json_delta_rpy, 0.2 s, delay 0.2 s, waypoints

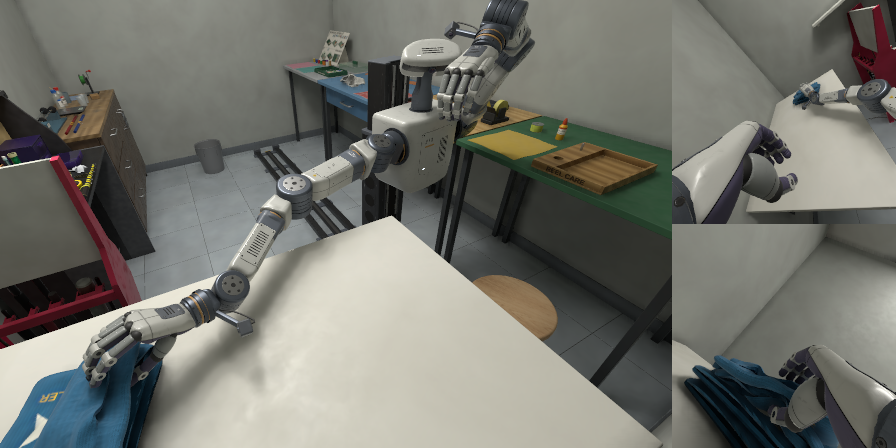R 334 -1045 883, 16 -87 -47, 10 -46 88, 44, tips 14 18 125, 21 76 126, 4 76 125, -13 77 122, -27 79 109. L 370 -306 1143, 5 -25 -97, -13 96 -25, 22, tips 15 -28 124, 21 -66 125, 4 -65 125, -13 -67 121, -28 -68 109. Base. Camera 777 -917 1362, -66 48 -58, 61 79 -5

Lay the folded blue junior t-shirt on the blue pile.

{"right": {"position": {"x": 2.8, "y": 16.1, "z": 0.2}, "rotation": {"roll": 0.1, "pitch": -0.3, "yaw": 0.4}, "grip": 0.46, "thumb": {"thumb_x": 0.1, "thumb_y": -0.3, "thumb_z": 0.0}, "index": {"index_x": 0.0, "index_y": 0.1, "index_z": 0.0}, "middle": {"middle_x": 0.0, "middle_y": 0.1, "middle_z": 0.0}, "ring": {"ring_x": 0.0, "ring_y": 0.2, "ring_z": 0.0}, "little": {"little_x": 0.0, "little_y": 0.6, "little_z": 0.0}}, "left": {"position": {"x": 0.1, "y": -0.3, "z": -0.2}, "rotation": {"roll": -0.1, "pitch": -0.5, "yaw": 0.0}, "grip": 0.24, "thumb": {"thumb_x": 0.1, "thumb_y": 0.6, "thumb_z": 0.2}, "index": {"index_x": 0.0, "index_y": -0.6, "index_z": 0.4}, "middle": {"middle_x": 0.0, "middle_y": -0.1, "middle_z": 0.0}, "ring": {"ring_x": 0.0, "ring_y": -0.1, "ring_z": 0.0}, "little": {"little_x": 0.1, "little_y": 0.5, "little_z": 0.0}}}
